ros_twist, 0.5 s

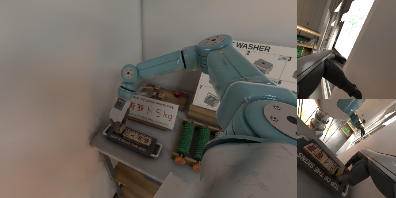R 436 -276 81, 14 3 -99, -23 97 -1, 14, tips 16 26 124, 16 65 125, 7 45 63. L 345 297 83, 92 16 -35, 12 -98 -15, 96, tips 15 12 123, 21 -106 124, 4 -106 125. Base. Head -50 41. Camera 110 -65 548, 48 -59 -65, -77 -64 0

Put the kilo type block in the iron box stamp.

right_twist: {linear: {x: -0.002, y: 0.000, z: -0.025}, angular: {x: 0.00, y: 0.00, z: 0.01}}
right_gripper: {position: 0.000}
right_thumb: {thumb_x: 0.000, thumb_y: 0.000, thumb_z: 0.000}
right_index: {index_x: 0.000, index_y: 0.000, index_z: 0.000}
right_middle: {middle_x: 0.000, middle_y: 0.000, middle_z: 0.000}
left_twist: {linear: {x: 0.000, y: 0.000, z: 0.000}, angular: {x: 0.00, y: 0.00, z: 0.00}}
left_gripper: {position: 0.096}
left_thumb: {thumb_x: 0.000, thumb_y: 0.000, thumb_z: 0.000}
left_index: {index_x: 0.000, index_y: 0.000, index_z: 0.000}
left_middle: {middle_x: 0.000, middle_y: 0.000, middle_z: 0.000}
cmd_vel: {linear: {x: 0.000, y: 0.000}, angular: {z: 0.000}}
head: {pan: 0.00, tilt: 0.00}
